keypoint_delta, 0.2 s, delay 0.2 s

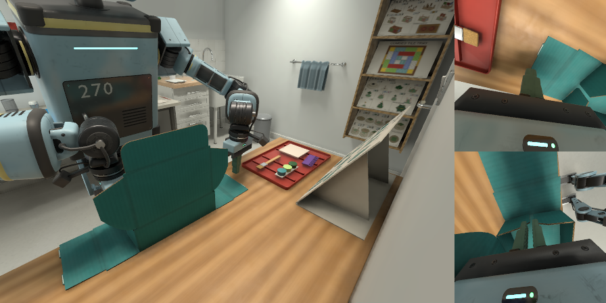R -256 373 385, 0 100 -1, -65 1 76, 10. L 33 396 634, -5 100 0, -61 -3 -79, 0. Base. Camera 442, 0 45 89, 100 -1 0

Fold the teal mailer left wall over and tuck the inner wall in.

R498510501501501498495500505 L505535510512501503518500498 B500500500
